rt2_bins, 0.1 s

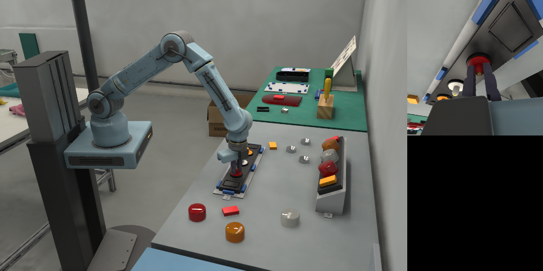R 590 -174 46, 0 0 -100, -82 -58 0, 14. Base. Camera 595 -1314 719, -10 90 -42, 100 9 -4

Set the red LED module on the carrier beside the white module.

0 128 128 128 128 128 128 153 128 128 128
